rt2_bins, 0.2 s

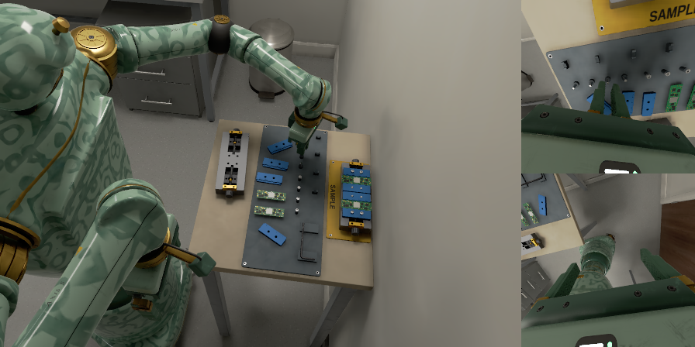R 348 -212 1155, 0 0 -100, 0 -100 0, 110. L 557 273 901, 0 1 -100, -37 -93 0, 12. Base. Camera 525 -419 1804, -6 55 -83, 99 13 1

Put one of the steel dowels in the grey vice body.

0 128 128 128 128 128 128 0 128 129 120 128 128 128 227 128 128 128
